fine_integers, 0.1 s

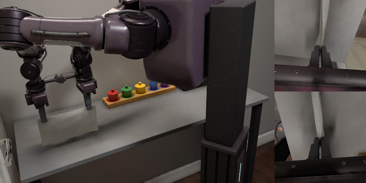R 438 93 138, 1 0 -100, 89 -45 1, 4. L 522 257 140, 1 -1 -100, -89 45 -1, 5. Base. Camera -333 797 646, 54 -74 -41, -82 -56 -7
43768,9322,13788,26706,16382,72,442,52152,25737,14043,-16469,26689,-200,456,0,0,0

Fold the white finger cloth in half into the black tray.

43576,6960,15614,26288,16766,191,436,51340,23469,15947,-16889,26331,-435,415,-13,-17,-3
